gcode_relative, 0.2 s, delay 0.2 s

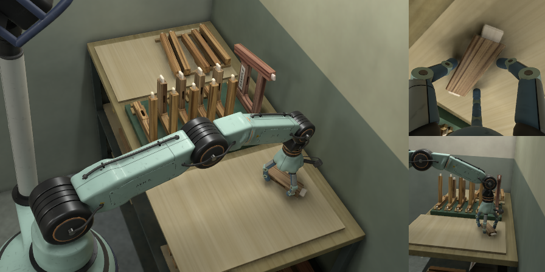R 687 99 34, 0 0 -100, -90 -43 0, 81, tips 0 -48 147, 42 24 147, -42 24 146. Base. Camera -34 -730 1315, 31 62 -72, 92 -39 7

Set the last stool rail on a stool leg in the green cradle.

G91 G1 X0.6 Y-0.2 Z-1.5 A0.0 B0.0 C0.0 S81.1
